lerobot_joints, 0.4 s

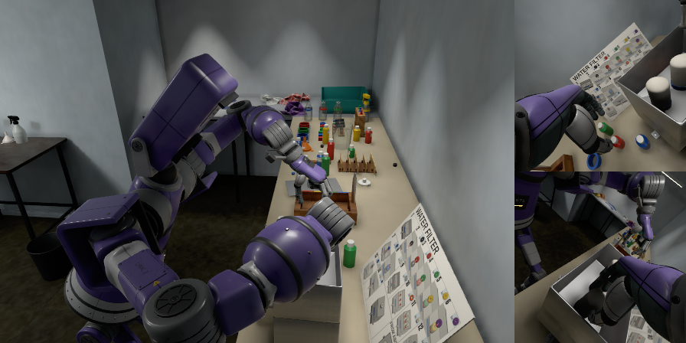R joints 126 48 -90 102 127 -72 -52, 440 -93 265, 0 0 -100, -22 98 0, 45, tips 15 17 124, 24 77 125, 6 77 125, -10 40 66. L joints 148 69 -107 133 77 -71 57, 438 200 273, 0 1 -100, -99 17 0, 45, tips 15 -16 124, 24 -77 125, 6 -77 126, -10 -40 66. Torso joints 437. Base. Camera 460 -735 818, -17 89 -43, 98 17 -4
{"right_j1.pos": 126.2, "right_j2.pos": 48.5, "right_j3.pos": -90.2, "right_j4.pos": 102.3, "right_j5.pos": 127.1, "right_j6.pos": -71.7, "right_j7.pos": -51.6, "right_grip.pos": 47, "right_thumb_x.pos": 14.9, "right_thumb_y.pos": 16.8, "right_thumb_z.pos": 124.3, "right_index_x.pos": 24.0, "right_index_y.pos": 77.0, "right_index_z.pos": 125.2, "right_middle_x.pos": 5.8, "right_middle_y.pos": 76.7, "right_middle_z.pos": 125.4, "right_ring_x.pos": -9.8, "right_ring_y.pos": 40.4, "right_ring_z.pos": 65.8, "left_j1.pos": 148.0, "left_j2.pos": 69.3, "left_j3.pos": -107.0, "left_j4.pos": 133.4, "left_j5.pos": 77.0, "left_j6.pos": -71.2, "left_j7.pos": 57.5, "left_grip.pos": 47, "left_thumb_x.pos": 15.2, "left_thumb_y.pos": -16.5, "left_thumb_z.pos": 124.5, "left_index_x.pos": 23.7, "left_index_y.pos": -76.8, "left_index_z.pos": 125.3, "left_middle_x.pos": 5.8, "left_middle_y.pos": -77.0, "left_middle_z.pos": 125.5, "left_ring_x.pos": -9.8, "left_ring_y.pos": -39.9, "left_ring_z.pos": 65.8, "t1.pos": 437.4, "forward.pos": 0.0, "left.pos": 0.0, "turn_left.pos": 0.0}

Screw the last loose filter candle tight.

{"right_j1.pos": 123.7, "right_j2.pos": 32.1, "right_j3.pos": -88.4, "right_j4.pos": 83.7, "right_j5.pos": 133.4, "right_j6.pos": -101.7, "right_j7.pos": -94.9, "right_grip.pos": 47, "right_thumb_x.pos": 14.9, "right_thumb_y.pos": 16.4, "right_thumb_z.pos": 124.3, "right_index_x.pos": 24.0, "right_index_y.pos": 77.1, "right_index_z.pos": 125.2, "right_middle_x.pos": 5.8, "right_middle_y.pos": 76.7, "right_middle_z.pos": 125.4, "right_ring_x.pos": -9.8, "right_ring_y.pos": 40.4, "right_ring_z.pos": 65.9, "left_j1.pos": 148.2, "left_j2.pos": 69.3, "left_j3.pos": -106.9, "left_j4.pos": 133.4, "left_j5.pos": 77.3, "left_j6.pos": -71.3, "left_j7.pos": 57.4, "left_grip.pos": 47, "left_thumb_x.pos": 15.6, "left_thumb_y.pos": -16.1, "left_thumb_z.pos": 124.5, "left_index_x.pos": 23.7, "left_index_y.pos": -76.6, "left_index_z.pos": 125.2, "left_middle_x.pos": 5.8, "left_middle_y.pos": -76.9, "left_middle_z.pos": 125.5, "left_ring_x.pos": -9.9, "left_ring_y.pos": -39.9, "left_ring_z.pos": 65.9, "t1.pos": 436.6, "forward.pos": 0.0, "left.pos": 0.1, "turn_left.pos": 0.0}
